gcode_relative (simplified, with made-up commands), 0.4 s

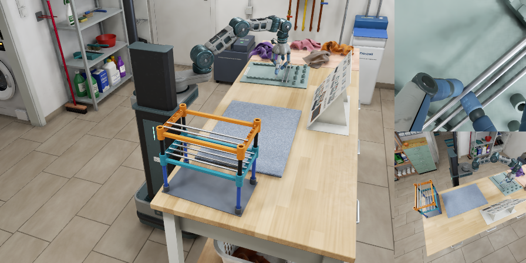R 525 -497 940, 0 0 -100, 5 -100 0, 2, tips 0 -8 156, 118 0 143, 0 13 156, -117 0 143. Base. Camera -1541 -893 1812, 76 36 -55, 41 -91 -4

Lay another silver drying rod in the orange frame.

G91 G1 X-81.0 Y8.6 Z28.3 A0.0 B0.2 C-13.1 S0.0
